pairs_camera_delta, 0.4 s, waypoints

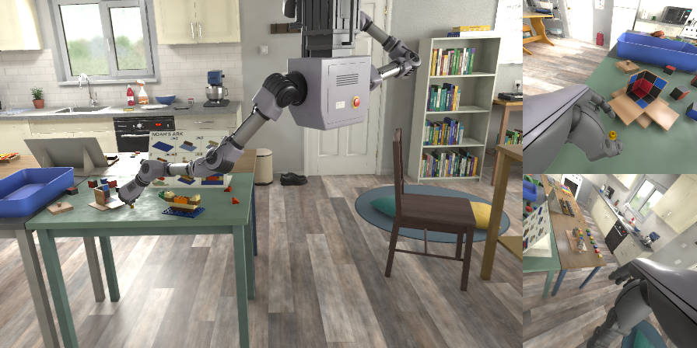R 362 -524 1883, 3 95 31, -63 -22 75, 96, tips 15 -12 123, 26 105 124, 5 106 125, -16 106 122, -40 102 103. L -583 110 1711, -17 56 81, 85 -33 41, 24, tips 15 -20 124, 23 -73 126, 5 -43 74, -11 -40 66, -27 -38 59. Base. Camera 668, -3 -95 -31

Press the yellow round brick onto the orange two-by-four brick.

R: position x=+0 y=+0 z=+0 | L: position x=+1 y=+10 z=+3 rotation rx=-0.1 ry=-0.1 rz=+0.0 grip=-3 thumb thumb_x=+0 thumb_y=-3 thumb_z=+0 index index_x=+0 index_y=+3 index_z=+0 middle middle_x=+0 middle_y=+0 middle_z=-1 ring ring_x=+0 ring_y=+0 ring_z=+0 little little_x=+0 little_y=+0 little_z=+0 | base forward=+0 left=+0 turn_left=+0.0
